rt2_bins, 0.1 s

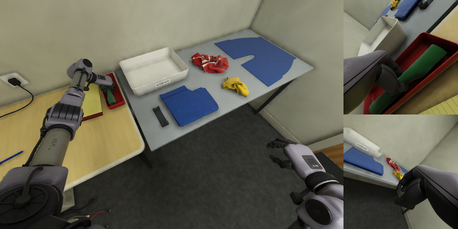R 539 -210 187, 33 23 -91, 76 51 40, 22, tips 15 28 124, 22 66 126, 5 65 125, -12 66 121, -32 66 110. L 481 704 21, 3 13 -99, -83 56 5, 12, tips 15 -24 125, 21 -51 126, 5 -50 125, -11 -51 123, -28 -48 109. Base. Camera 217 37 676, 44 29 -85, 55 -84 0

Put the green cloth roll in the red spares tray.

0 128 128 128 128 128 128 195 128 128 128 128 128 128 128 128 128 128 128 128 128 128 128 128 128 128 128 128 128 255 128 135 130 129 118 130 128 122 129 128 122 129 126 120 128 128 128 128
